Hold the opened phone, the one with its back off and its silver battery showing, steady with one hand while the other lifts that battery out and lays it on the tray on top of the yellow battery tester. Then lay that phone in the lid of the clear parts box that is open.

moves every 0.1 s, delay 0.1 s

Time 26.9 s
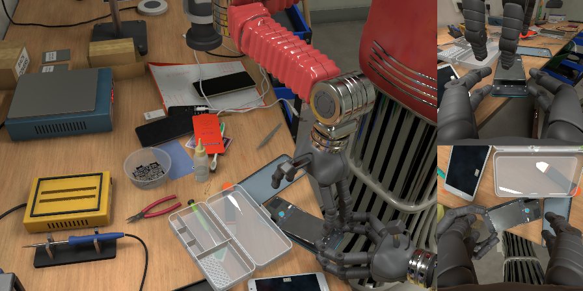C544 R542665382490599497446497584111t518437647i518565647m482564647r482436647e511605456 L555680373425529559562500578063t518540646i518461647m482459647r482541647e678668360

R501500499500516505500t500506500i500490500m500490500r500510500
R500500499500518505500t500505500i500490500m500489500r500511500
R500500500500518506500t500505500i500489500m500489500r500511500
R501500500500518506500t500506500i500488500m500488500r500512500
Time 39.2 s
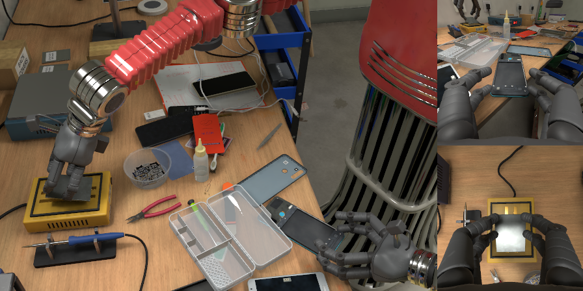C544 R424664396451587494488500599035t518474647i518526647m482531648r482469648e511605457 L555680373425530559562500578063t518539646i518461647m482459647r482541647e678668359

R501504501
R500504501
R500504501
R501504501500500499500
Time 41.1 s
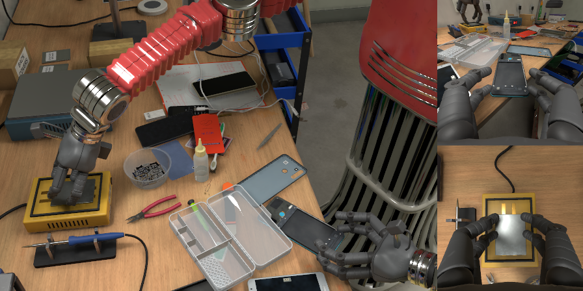C544 R424670397452588494488500599038t518473647i518527647m482531647r482469647e511607458 L555680373425530559562500578065t518541646i518460647m482459647r482541647e678667359

R500500499t500489500i500511500m500470488r500530488 Lt500508500i500492500m500529494r500470494
Rt500491500i500509500m500473489r500527489 L502505499m500528494r500472494
Rm500474489r500525489 L502504499m500527495r500473495
Ri500503500m500475490r500524490 L501504499m500525495r500474495
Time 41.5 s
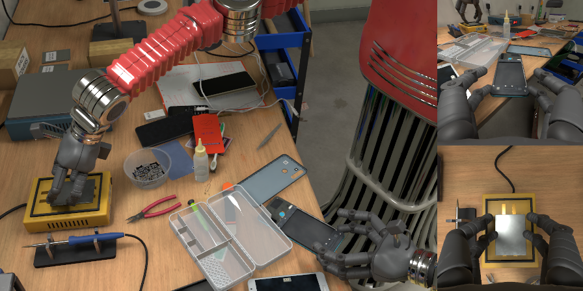C544 R424670397452588494488500599060t518462647i518537647m482532646r482469646e511607457 L555680373425530559562500578080t518548646i518452647m482459647r482541647e678667359

Rm500477491r500523491 L501503499m500524496r500476496
Rm500478492r500522492 L501502499m500523496r500477496
Rm500479493r500521493 L501502500m500521496r500478496
Rm500480494r500520494 L501501500m500520497r500480497
Rm500482494r500518494 Lm500518497r500481497
Rm500483495r500517495 Lm500517497r500482497
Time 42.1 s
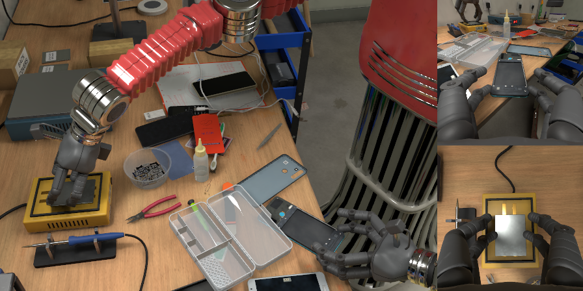C544 R424670397452588495488500599061t518461647i518539647m482532646r482468645e511607457 L555680373425531559562500579080t518548646i518452647m482459647r482541647e678667359

Rm500484495r500516495 L501500500m500516498r500484498
Rm500485496r500515496 Lm500514498r500485498
Rm500487497r500513497 Lm500513498r500486498
Rm500488497r500512497 Lm500512499r500488499
Rm500489498r500511498 Lm500511499r500489499
Rm500491498r500510498 Lm500510499r500491499
Rm500492499r500508499 Lm500508499r500492499
Rm500493499r500507499 Lm500507500r500493499
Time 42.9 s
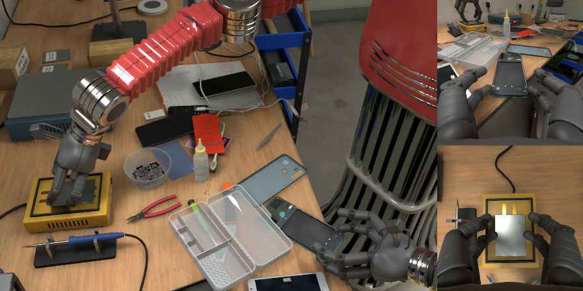C544 R424670397452588495488500599061t518461647i518539647m482532645r482468645e511607457 L555680373425531559562500578080t518548646i518452647m482458647r482542647e678667359

Rm500495499r500505499 Lm500506500r500494499
Rm500496500r500504500 Lm500504500r500495500
Rm500497500r500503500 Lm500503500r500497500
Rm500499500r500501500 Lm500502500r500498500
R501499501m500501500r500499500 Lm500501500r500499500
Rm500502500r500498500 Lm500500501r500500501
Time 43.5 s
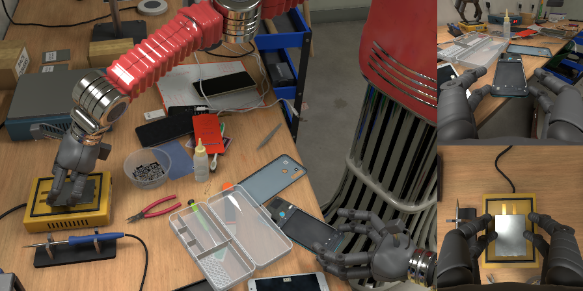C544 R424670397452588495488500599061t518461647i518539647m482532646r482468646e511607457 L555680373425531559562500579080t518548646i518452647m482458647r482543647e678667359

R501498502m500504501r500497501 Lm500499500r500501500
R501498501m500506501r500496501 Lm500498500r500502500
Rr500495501 Lm500497500r500502500
Rr500496500 Lm500496500r500503500
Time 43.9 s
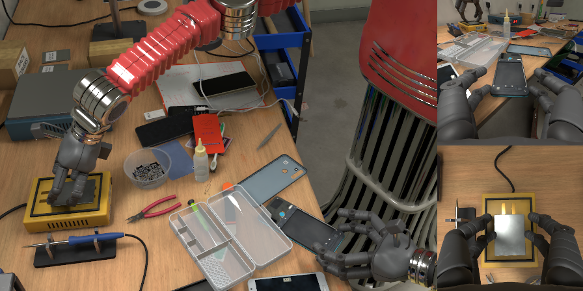C544 R424670398452588495488500599061t518461647i518539647m482536647r482465647e510607459 L555680373425531559562500579080t518548646i518452647m482457647r482544647e678667359

Rm500502500r500497500 Lm500495500r500504500
Lm500494500
Lm500494500
Lm500493500
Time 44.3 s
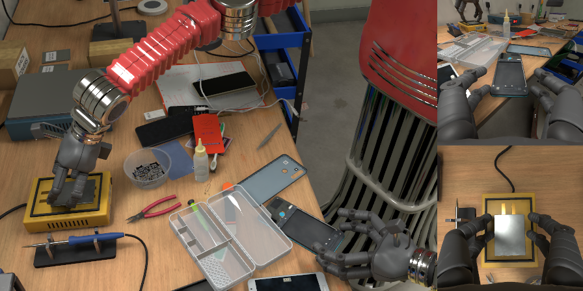C544 R424670397452588495488500599061t518461647i518539647m482539647r482462647e510607459 L555680373425531559562500578080t518548646i518452647m482455647r482548647e678667359

hold
R500496500 L500498499m500493499
R500490500 L502493498m500493499
R502482500 L505488495499500499500m500494499
R505476500500501500500 L510485492498500498500m500500501
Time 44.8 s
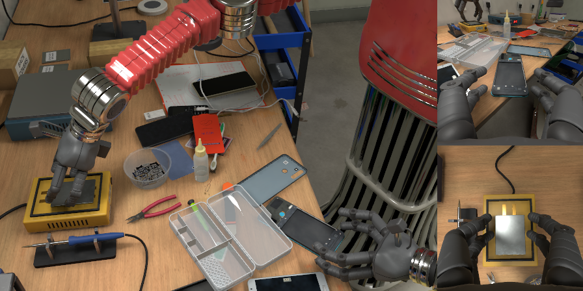C544 R424666397452588494488500599061t518461647i518539647m482539647r482462647e509605460 L556678372426532559562500579080t518548646i518452647m482448646r482548647e679666357

R513475499500502500500 L517481488497500496500m500503501
R526479496500505499500 L525477481496500494500
R538481495500508499500 L530474477494500492500
R548484493499509498500 L530474477494500492500
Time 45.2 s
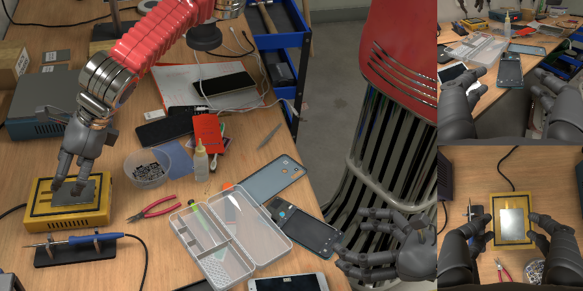C544 R434658396452588498495500600061t518461647i518539647m482539647r482462647e504596467 L565669364428542556562500579080t518548646i518452647m482451647r482548647e687655350

R553486492499510498500 L525478482495500493500
R554487492500511498500 L517485488496500496500
R555486491500511498500 L510491493498500498500
R554487491500511497500 L504496497499500499500
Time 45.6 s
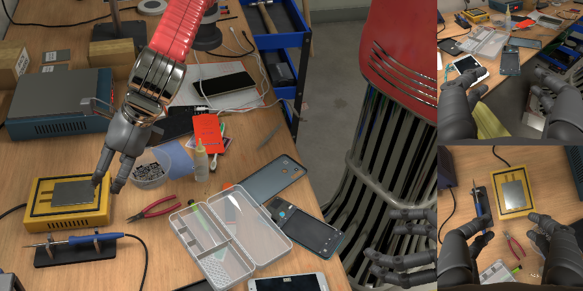C544 R457652392454589504510501599061t518461647i518539647m482539647r482462647e504589469 L573663358432550553561500579080t518548646i518452647m482451647r482548647e692646347

R555489490500511496500
R556492490499510496500
R554495491499510495500t500497500i500503500m500503500r500497500
R554497492498510494500t500496500i500504500m500504500r500495500
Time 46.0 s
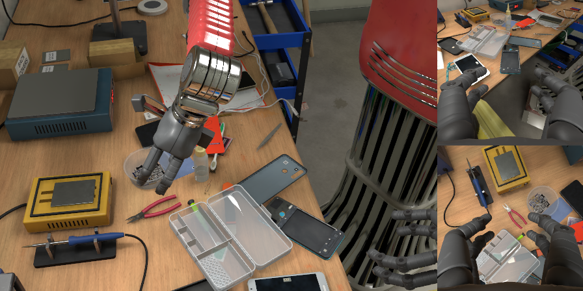C544 R480649388460591509525501597062t518461647i518539647m482539647r482461647e507586464 L573663358432550553561500579080t518548646i518452647m482451647r482548647e692646346

R554499491497510494500i500504500r500496500
R555502491497509493500
R555505491497509492500
R554508491497509491500
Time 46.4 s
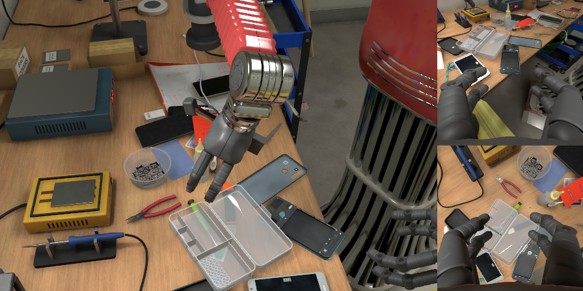C544 R504651384471595510539503592069t518457647i518543647m482542647r482458647e510586460 L573663358432550553561500579080t518548646i518452647m482451647r482548647e692646346

R553510492496509491500
R552511492495508491500
R552513493495508490500
R553514492495509490500
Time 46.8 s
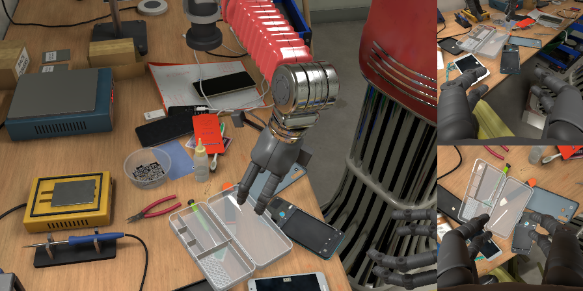C544 R526656381484599506550502586069t518457647i518543647m482542647r482457647e512591456 L573663358432550553561500579080t518548646i518452647m482451647r482548647e692646346

R551515492495508490500e506512491
R547515493495507491500
R539518495496506493500
R525520497498504495500
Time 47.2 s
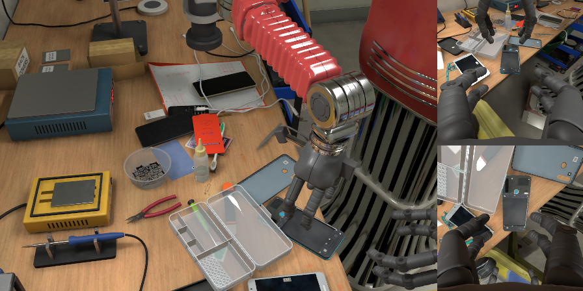C544 R546663378497600501560501580069t518457647i518543647m482542647r482457647e515597452 L573663358432550553561500579080t518548646i518452647m482451647r482548647e692646346

R514523498499502497500
R506525499499501499500
R502524500
R500519500
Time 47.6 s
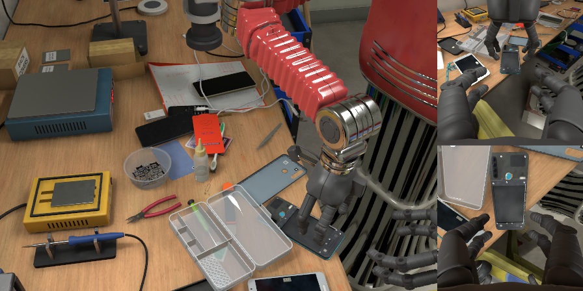C544 R550674377500600500562500579069t518457647i518543647m482542647r482457647e516603451 L573663358432550553561500579080t518548646i518452647m482451647r482548647e692646346

R500513500
hold
R501500501
hold
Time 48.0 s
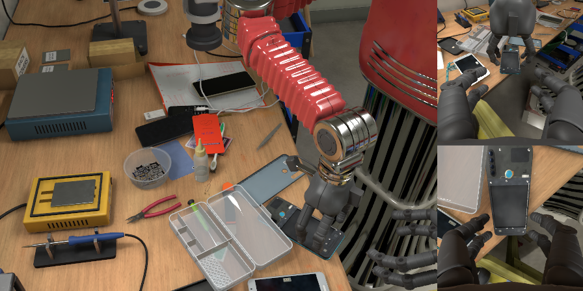C544 R550678377500600500561500579069t518457647i518543647m482542647r482457647e516605450 L573663358432550553561500579080t518548646i518452647m482451647r482548647e692646346

hold
R500501500t500502500i500498500m500498500r500502500
R500504500t500506499i500491499m500491499r500509499
R501506500t500502500i500497500m500497500r500503500
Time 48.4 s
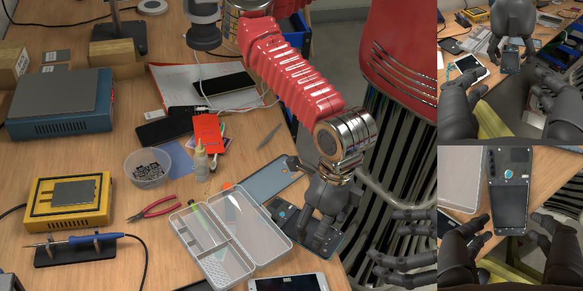C544 R550679377500600500561500579065t518459647i518540647m482540647r482460647e516606450 L573663358432550553561500579080t518548646i518452647m482451647r482548647e692646346

R501506500t500499500i500501500m500501500r500499500
R501506500
R501505500500501499500
hold
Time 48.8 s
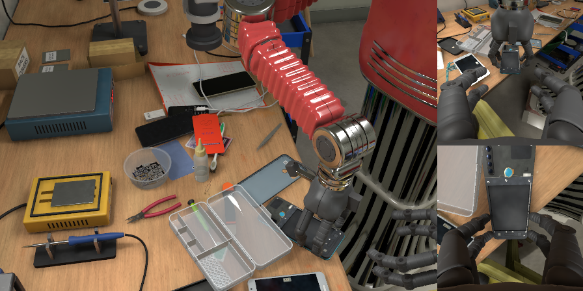C544 R550682377500600500562500579066t518459647i518541647m482540647r482459647e517608450 L573663358432550553561500579080t518548646i518452647m482451647r482548647e692646346

R501499500500500500500
Rt500502500i500498500m500498500
Rt500505500i500495500m500495500
Rt500509500i500491500m500491500
Rt500499500i500489500m500489500
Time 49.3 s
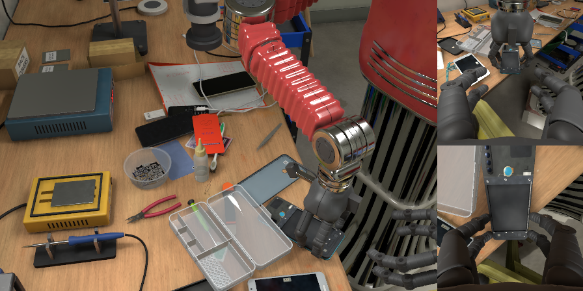C544 R550682377500600500562500579062t518461647i518539647m482539647r482459647e517608450 L573663358432550553561500579080t518548646i518452647m482451647r482548647e692646346

Rt500506499i500491499m500491499r500511499
Rt500508499i500489498m500489498r500514499
Rt500510499i500490498m500491498r500514498
Rt500508499i500489498m500489498r500515498
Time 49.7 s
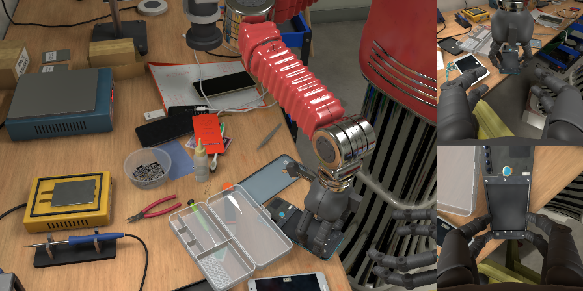C544 R550681377500600500562500579052t518465646i518534647m482534647r482462647e517607450 L573663358432550553561500579080t518548646i518452647m482451647r482548647e692646346

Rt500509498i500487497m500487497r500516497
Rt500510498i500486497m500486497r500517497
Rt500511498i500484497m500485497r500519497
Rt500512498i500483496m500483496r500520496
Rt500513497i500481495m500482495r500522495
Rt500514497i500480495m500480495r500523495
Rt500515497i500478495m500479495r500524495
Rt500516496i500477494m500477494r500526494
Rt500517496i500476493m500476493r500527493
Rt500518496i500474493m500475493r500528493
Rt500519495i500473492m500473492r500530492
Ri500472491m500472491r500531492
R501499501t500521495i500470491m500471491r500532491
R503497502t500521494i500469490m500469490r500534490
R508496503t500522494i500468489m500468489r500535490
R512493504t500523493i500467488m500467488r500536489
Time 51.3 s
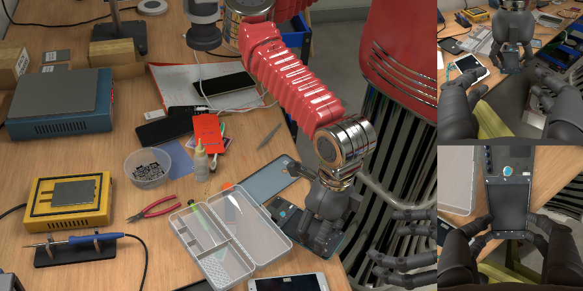C544 R551681377500600500562500579052t518465646i518534647m482533647r482462647e517607450 L573663358432550553561500579080t518548646i518452647m482451647r482548647e692646346

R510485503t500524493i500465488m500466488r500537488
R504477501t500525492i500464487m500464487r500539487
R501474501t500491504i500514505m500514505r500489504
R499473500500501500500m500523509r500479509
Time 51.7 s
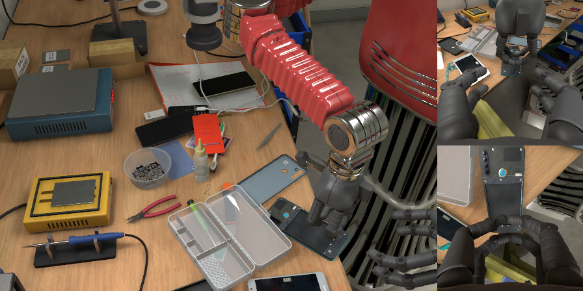C544 R554673378500600500562500579003t518486641i518505638m482507639r482492639e516603450 L573663358432550553561500579080t518548646i518452647m482451647r482548647e692646346

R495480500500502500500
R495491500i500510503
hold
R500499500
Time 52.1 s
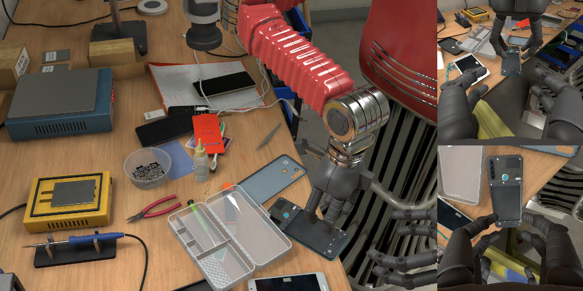C544 R552668378500600500563500578040t518472646i518528647m482528646r482473646e515601451 L573663358432550553561500579080t518548646i518452647m482451647r482548647e692646346

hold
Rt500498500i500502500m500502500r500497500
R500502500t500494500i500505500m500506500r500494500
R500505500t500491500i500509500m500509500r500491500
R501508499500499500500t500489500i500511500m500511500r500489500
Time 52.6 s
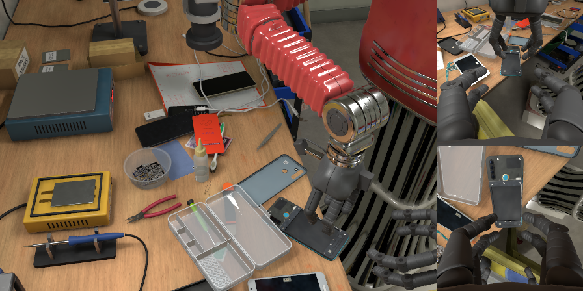C544 R552669378500600500563500578046t518468646i518531647m482531646r482469647e516601451 L573663358432550553561500579080t518548646i518452647m482451647r482548647e692646346

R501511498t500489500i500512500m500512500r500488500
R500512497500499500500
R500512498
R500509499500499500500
